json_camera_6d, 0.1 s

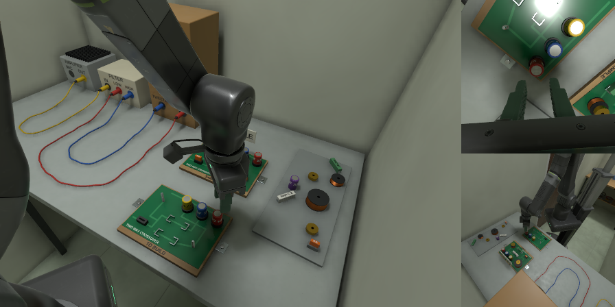R -17 96 527, -4 75 66, -32 -64 70, 29. Base. Camera 1310, 5 -75 -66
{"arm": {"position": [-0.017, 0.096, 0.527], "rotation": [-0.945, 0.182, -0.270, -0.323, -0.636, 0.701], "gripper": 0.029}, "base": [0.000, 0.000, 0.000]}

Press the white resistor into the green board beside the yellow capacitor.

{"arm": {"position": [0.031, 0.073, 0.535], "rotation": [-0.937, 0.199, -0.288, -0.347, -0.631, 0.694], "gripper": 0.029}, "base": [0.000, 0.000, 0.000]}
